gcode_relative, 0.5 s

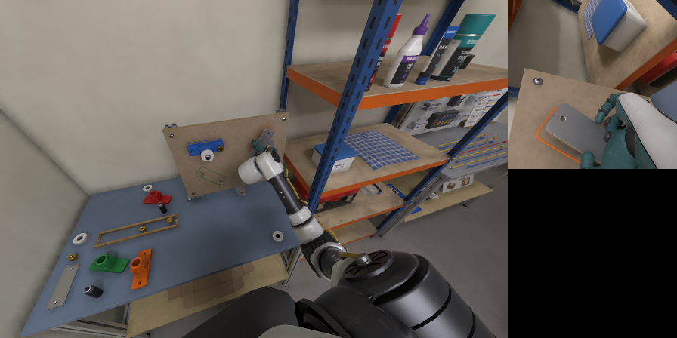R 584 -384 1138, 97 -24 4, -19 -84 -50, 27, tips 16 20 107, 17 78 109, 6 45 63, -10 43 56, -22 42 51. Base. Head -30 42. Camera 65 -46 1544, 64 -37 -67, -50 -87 0

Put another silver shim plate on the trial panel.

G91 G1 X5.8 Y-1.0 Z-0.3 A0.0 B0.0 C0.0 S11.7
